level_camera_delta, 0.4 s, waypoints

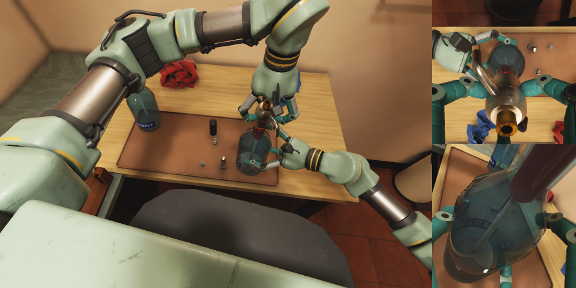R 133 542 347, -77 37 53, 56 -2 83, 101, tips 0 -72 145, 46 26 147, -42 28 147. L 119 390 335, 1 100 0, -92 1 -38, 39, tips 0 31 133, 23 -14 132, -22 -13 132. Base. Head 14 57. Camera 1470, 0 84 54, 100 0 0

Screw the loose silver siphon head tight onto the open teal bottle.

R499506498498500501485t502539500i473471491m503474497 L496517505484485487485t500483491i481514487m519512487 B500500500
